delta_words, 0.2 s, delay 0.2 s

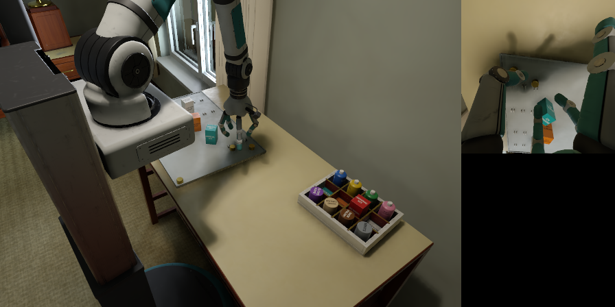R 27 671 933, 0 100 -1, -96 0 28, 64, tips 0 -40 147, 112 -37 129, 24 32 147, -23 32 147, -112 -36 130. Base. Camera 799, 0 64 77, 100 0 0

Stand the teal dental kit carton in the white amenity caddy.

R left 89 down 8 away 74 ccw 7 open 1t500499500i500500500m500500500r499500500l498499499
